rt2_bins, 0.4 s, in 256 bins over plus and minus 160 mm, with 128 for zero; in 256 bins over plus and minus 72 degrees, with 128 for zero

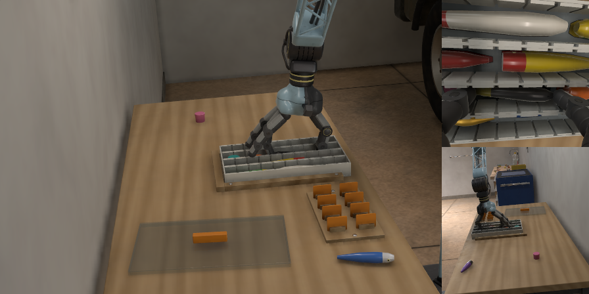R 475 -166 34, 11 -5 -99, 92 -38 12, 104, tips 0 -66 176, 30 112 166, 0 62 178, -30 113 166. Camera 1320 1208 723, -39 -84 -38, -89 45 -7

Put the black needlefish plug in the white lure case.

0 128 128 131 128 128 128 80 128 125 128 128 128 128 128 133 128 128 128 128
